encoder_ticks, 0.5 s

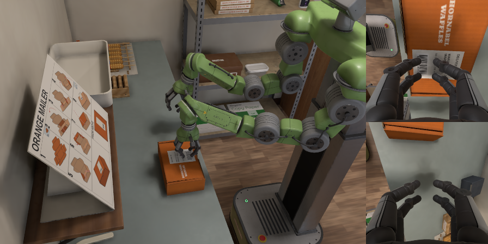R joints 8 -11 75 59 48 -127 38, 583 -253 949, 38 0 -93, 93 0 38, 25, tips 19 -21 146, 18 21 147, -18 21 146, -18 -21 146. L joints -24 19 56 29 48 -132 -107, 567 -20 876, 0 0 -100, 100 0 0, 23, tips 18 19 147, 18 -20 147, -18 -19 147, -18 19 147. Torso joints 664. Base. Camera 810 916 1889, -17 -73 -66, -98 20 3
2136,1923,2905,2722,2593,608,2484,25,19,-21,146,18,21,147,-18,21,146,-18,-21,146,1773,2265,2690,2384,2599,543,827,23,18,19,147,18,-20,147,-18,-19,147,-18,19,147,664,0,0,2048

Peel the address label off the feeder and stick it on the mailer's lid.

2144,1969,2900,2668,2607,585,2490,26,19,-21,146,18,21,147,-18,21,147,-18,-21,146,1774,2268,2665,2390,2584,567,810,23,18,19,147,18,-20,147,-18,-19,147,-18,19,147,664,0,0,2048
